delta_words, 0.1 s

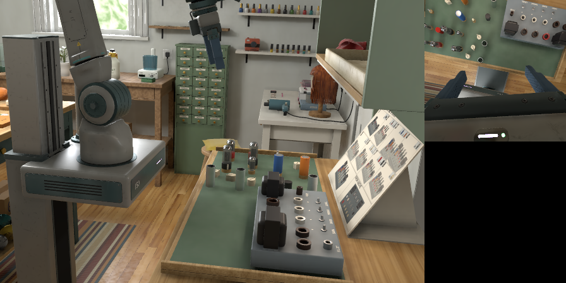R 14 115 1135, 26 96 3, 14 0 -99, 110. Base. Camera 496, 1 28 96, 100 -4 0

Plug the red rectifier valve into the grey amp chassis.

R right 9 down 37 away 46 ccw 8 close 40 B500500500
